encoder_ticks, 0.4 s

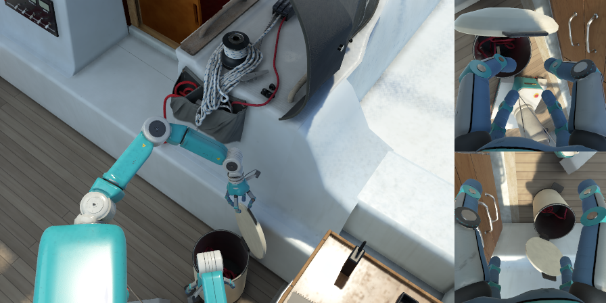R joints 104 25 -65 95 95 -98 2, 418 21 772, 0 0 -100, 0 100 0, 126, tips 0 -73 123, 72 0 123, 0 72 123, -72 0 123. L joints 104 77 -107 85 -52 53 -10, 574 355 687, 13 -35 -93, 90 -35 26, 48, tips 0 31 123, 31 0 123, 0 -30 123, -30 0 123. Torso joints 187. Camera 376 -470 2248, 9 56 -82, 99 -13 2
3233,2334,1304,3130,3124,936,2073,126,0,-73,123,72,0,123,0,72,123,-72,0,123,3227,2919,825,3011,1457,2655,1933,48,0,31,123,31,0,123,0,-30,123,-30,0,123,187

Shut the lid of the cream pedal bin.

3233,2334,1304,3130,3125,936,2073,126,0,-73,123,72,0,123,0,72,123,-72,0,123,3172,2859,878,2828,1543,2758,1780,48,0,30,123,31,0,123,0,-31,123,-31,0,123,187
